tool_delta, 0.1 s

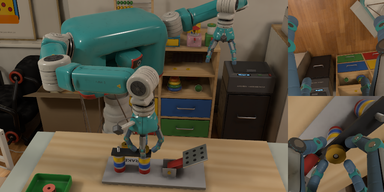R -8 578 704, 0 100 0, 8 0 100, 40, tips 0 -27 123, 27 0 123, 0 27 123, -27 0 123. L 311 502 1195, 0 100 0, -86 0 -52, 126, tips 0 73 123, 73 0 123, 0 -73 123, -73 0 123. Camera 684, -1 50 87, 100 2 0

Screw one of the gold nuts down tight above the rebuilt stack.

R500500500500500445491t500506500i496500500m500496501r505500500 L500500500
